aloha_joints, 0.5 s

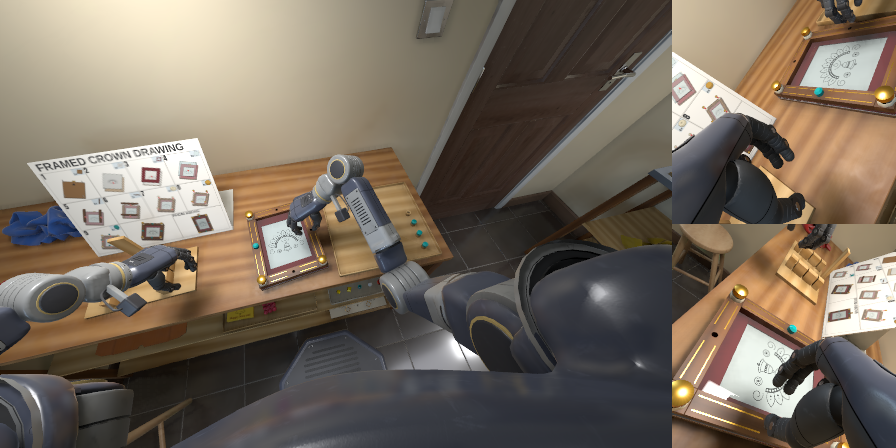R joints -5 30 -10 81 41 -96 -64, 466 -9 890, 0 1 -100, 3 100 1, 28, tips 15 25 125, 24 69 126, 7 69 125, -9 41 66, -21 39 60. L joints 94 94 -119 116 90 -26 -14, 372 313 931, 0 0 -100, -86 50 0, 34, tips 15 -22 124, 24 -71 126, 6 -71 125, -10 -40 66, -21 -39 60. Torso joints 622. Base. Head -13 57. Camera 101 -14 1470, 53 -12 -84, -22 -97 0
[1.643, 1.643, -2.069, 2.029, 1.569, -0.452, -0.242, 0.36, 0.015, -0.022, 0.124, 0.024, -0.071, 0.126, 0.006, -0.071, 0.125, -0.010, -0.040, 0.066, -0.021, -0.039, 0.060, -0.087, 0.520, -0.178, 1.420, 0.719, -1.675, -1.116, 0.29, 0.015, 0.025, 0.125, 0.024, 0.069, 0.126, 0.007, 0.069, 0.125, -0.009, 0.041, 0.066, -0.021, 0.039, 0.060, 0.622, 0.000, 0.000, 0.000, -0.227, 1.000]

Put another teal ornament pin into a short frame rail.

[1.643, 1.643, -2.069, 2.028, 1.570, -0.453, -0.244, 0.36, 0.015, -0.022, 0.124, 0.024, -0.071, 0.126, 0.006, -0.071, 0.125, -0.010, -0.040, 0.066, -0.021, -0.039, 0.060, 0.157, 0.456, -0.092, 1.509, 0.721, -1.844, -1.270, 0.30, 0.015, 0.025, 0.125, 0.024, 0.069, 0.126, 0.007, 0.069, 0.125, -0.009, 0.041, 0.065, -0.021, 0.039, 0.060, 0.622, 0.000, 0.000, 0.000, -0.225, 0.999]
